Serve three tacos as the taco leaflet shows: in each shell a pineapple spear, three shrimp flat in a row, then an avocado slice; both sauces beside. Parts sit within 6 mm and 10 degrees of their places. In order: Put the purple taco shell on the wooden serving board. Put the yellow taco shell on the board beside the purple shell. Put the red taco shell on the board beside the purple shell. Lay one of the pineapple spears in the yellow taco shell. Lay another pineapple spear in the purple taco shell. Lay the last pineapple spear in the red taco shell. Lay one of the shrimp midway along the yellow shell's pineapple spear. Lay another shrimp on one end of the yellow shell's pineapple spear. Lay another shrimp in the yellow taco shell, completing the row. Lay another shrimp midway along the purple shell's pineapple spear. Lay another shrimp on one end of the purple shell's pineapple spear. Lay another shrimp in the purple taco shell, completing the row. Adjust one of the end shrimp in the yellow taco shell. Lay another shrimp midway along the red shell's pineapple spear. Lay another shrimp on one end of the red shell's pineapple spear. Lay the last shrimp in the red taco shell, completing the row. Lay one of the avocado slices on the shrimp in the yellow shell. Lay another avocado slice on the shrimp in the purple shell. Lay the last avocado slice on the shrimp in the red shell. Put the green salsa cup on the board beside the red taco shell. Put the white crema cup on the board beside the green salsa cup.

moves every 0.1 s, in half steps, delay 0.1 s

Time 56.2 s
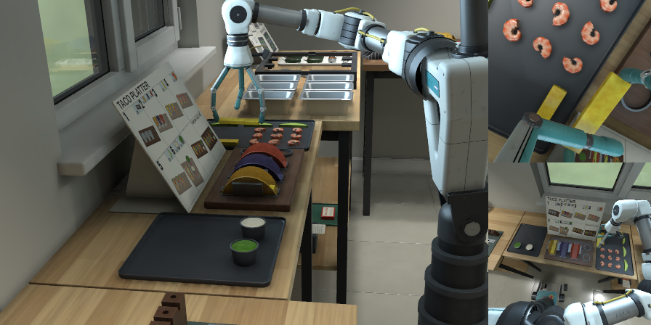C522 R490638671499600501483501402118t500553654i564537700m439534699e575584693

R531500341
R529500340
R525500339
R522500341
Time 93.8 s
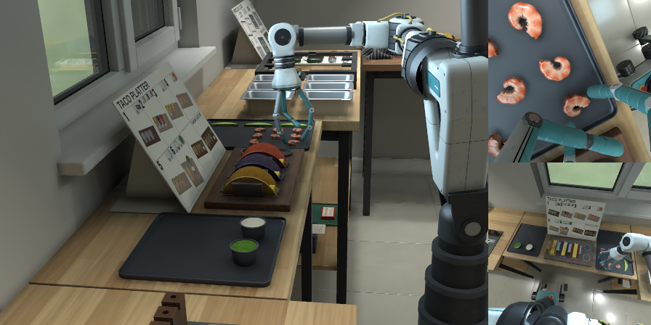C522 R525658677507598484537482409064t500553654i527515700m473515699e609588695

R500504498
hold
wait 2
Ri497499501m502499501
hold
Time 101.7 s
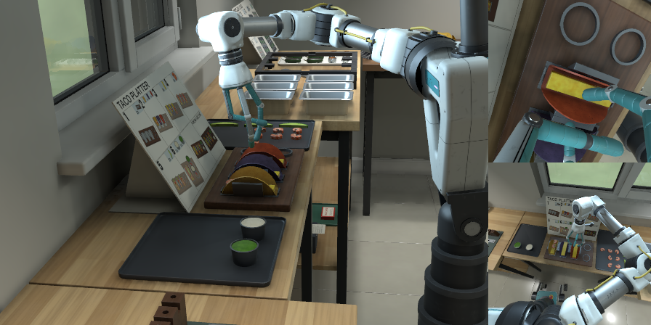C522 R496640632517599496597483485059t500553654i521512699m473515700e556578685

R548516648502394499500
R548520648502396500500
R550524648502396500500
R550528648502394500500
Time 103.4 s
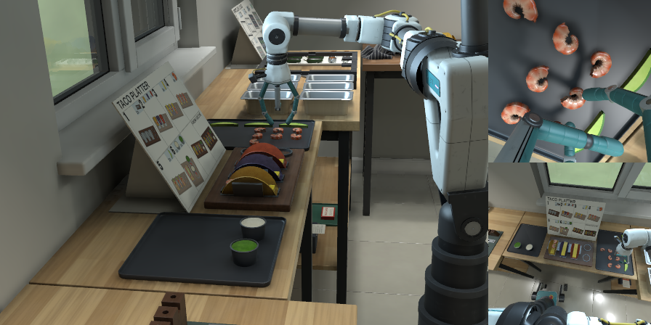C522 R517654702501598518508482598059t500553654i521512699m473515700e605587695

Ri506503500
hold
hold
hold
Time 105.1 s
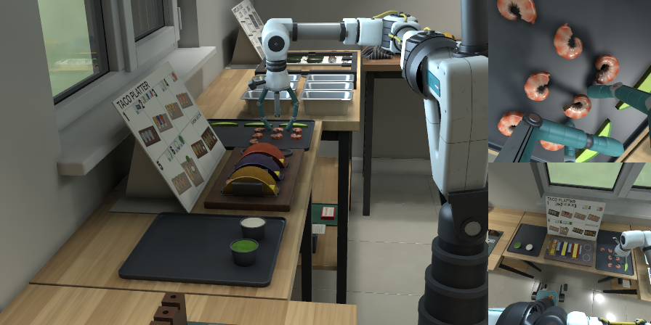C522 R517659702502598517509483598064t500553654i527515699m473515700e605587696

hold
hold
Ri497499501m503498500
hold
Ri497498500m503498500
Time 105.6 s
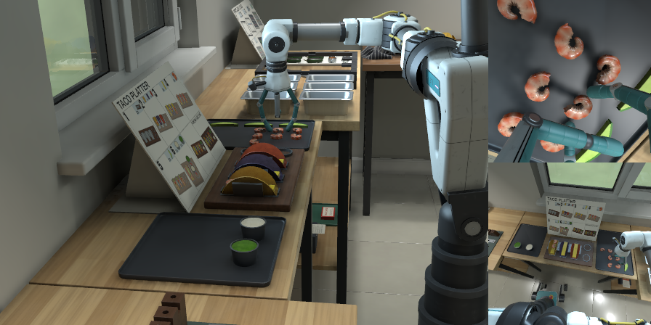C522 R517659702502598517509483598061t500553654i525515700m475514700e605587696

Ri496497500m503498500
Rm503498500
Ri496498500m503498500
Ri496498500m503498500
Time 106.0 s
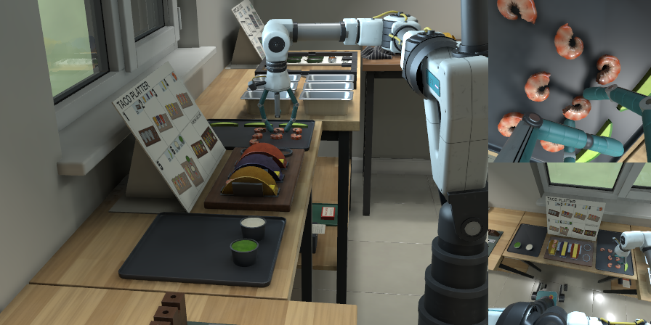C522 R517659702502598517509483598056t500553654i522513700m478512700e605587696

Ri495498499m504499500
Ri495497499m504499500
Ri494497499m505500500
Rm506500499
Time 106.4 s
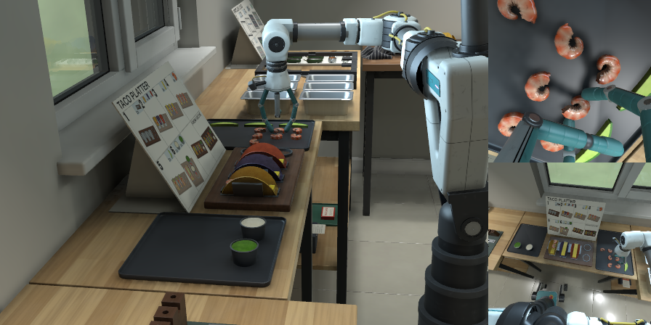C522 R517659702502598517509483598054t500553654i521511700m479512700e605587695

Ri493499499m504500500
Rm504500499
Ri495500499
R502484499
R502458499
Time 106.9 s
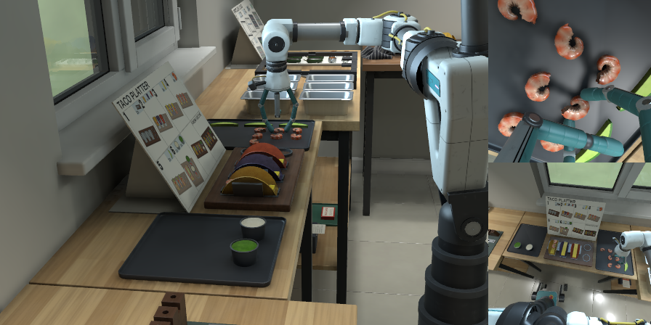C522 R517659702502598517509483598054t500553654i520511700m478512700e605587695

R499424485
R498398465500498500500
R495398429500494500500
R492424389500488500500
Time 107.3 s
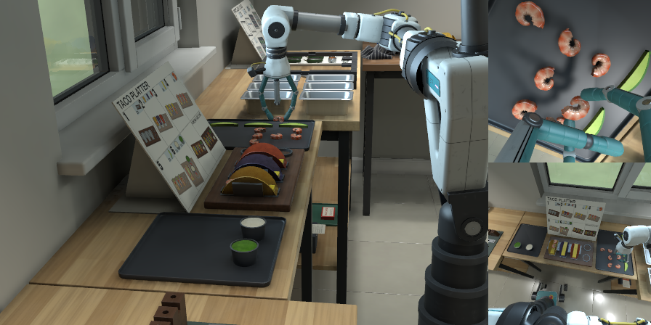C522 R516644697501599517508483598054t500553654i520511700m478512700e603586696

R488458357500486500500
R485480336500484498500
R485492325500482498500
R486496322500482498500
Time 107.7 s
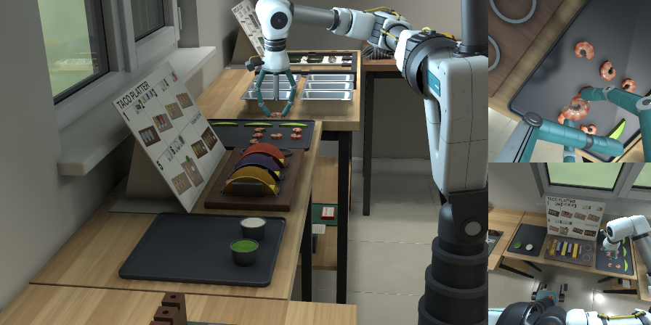C522 R513639670499598518499482598054t500553654i520511700m478512700e592584695

R488498320498482500500
R486498320498482500500e384462476
R486500322498482500500e375456463
R486498322500482500500e367454453
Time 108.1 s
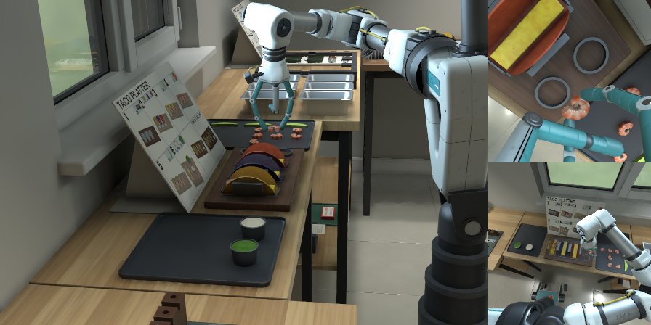C522 R510639640498598518488482598054t500553654i520511700m478512700e570579691

R488500322498482500500e358470434
R486500322498482500500e355472419
R486498322498482500500e356478405
R488498322498482500500e362478390
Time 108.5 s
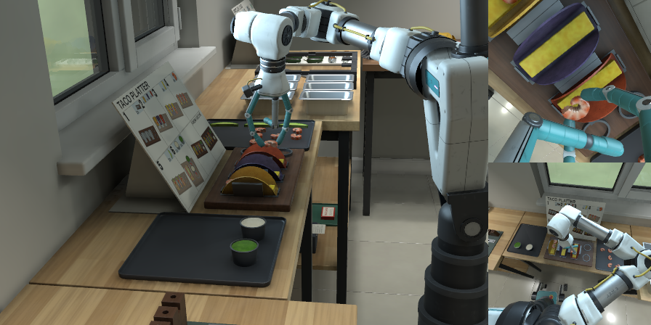C522 R507639609496598518477482596054t500553654i520511700m478512700e543573677

R489500335498484500500e381484391
R490500356498486501500e403486392
R494498389498488501500
R497498429
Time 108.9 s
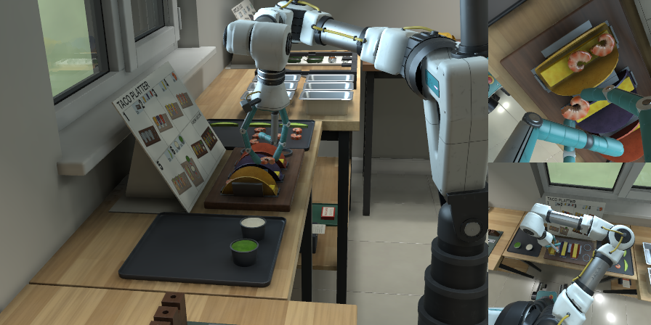C522 R504640583495598517469482593054t500553654i520511700m478512700e523570657

R499498463
hold
hold
hold
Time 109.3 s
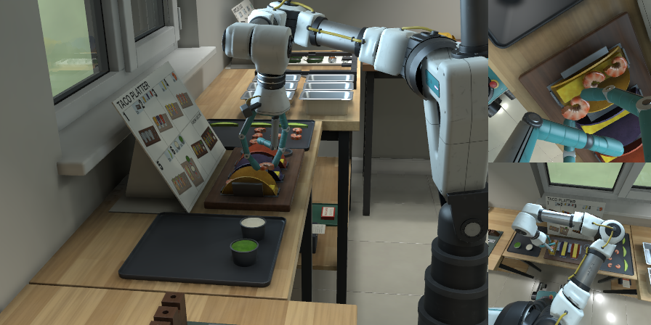C522 R504640578494598516467483593054t500553654i520511700m478512700e521570654

R503508497500498500500
R503520497
R503534497
R503542497
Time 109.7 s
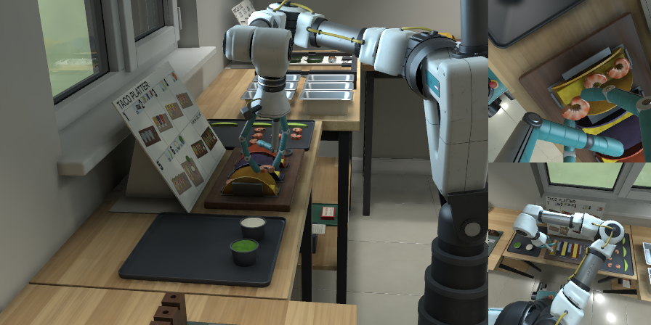C522 R504643578494599516467483593054t500553654i520511700m478512700e520572654

R503542497
R503536497
R502524499
R502514499
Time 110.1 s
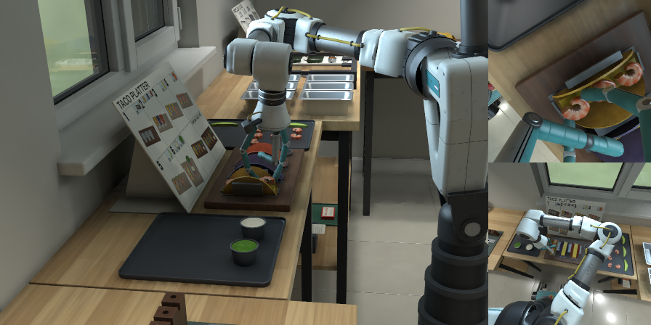C522 R504650578494598516467483593054t500553654i520511700m478512700e520575654

R502506499
hold
hold
hold
Ri500500501m497502500
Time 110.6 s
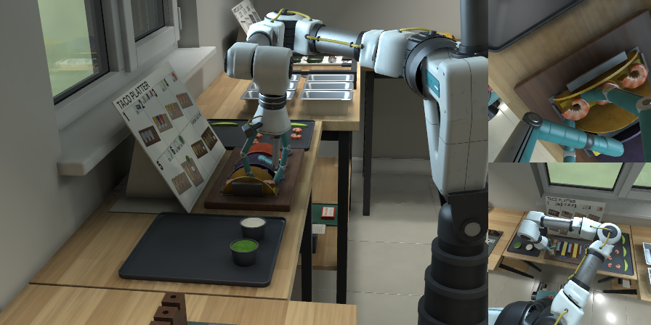C522 R504651578494599516467483593054t500553654i520511700m478512700e520576654

Ri500500501
Ri499500500m497502500
Ri499500499m497501500
Ri500500499m498501500
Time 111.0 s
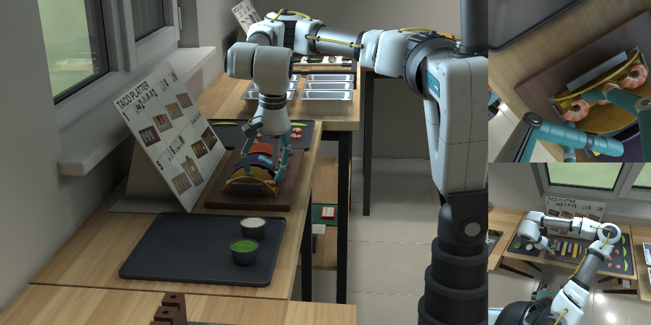C522 R504651578494599516467483593057t500553654i520511701m475514700e520576654

Ri501501499
Rm500501499
Ri501501500
Ri501501500
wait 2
R501476496
R501454496
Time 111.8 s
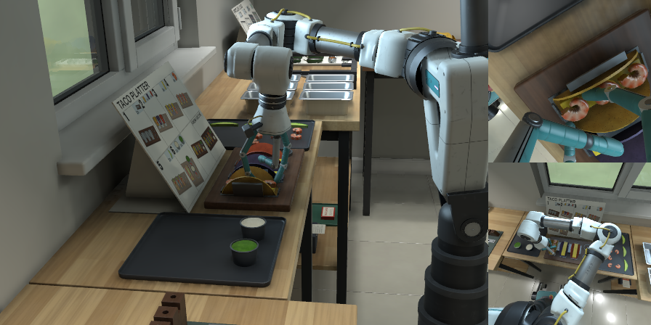C522 R504651578494599516467483593059t500553654i521512700m473515700e520575654

R503438497
R504438499
R503456505502502500500
R504476515500506500500
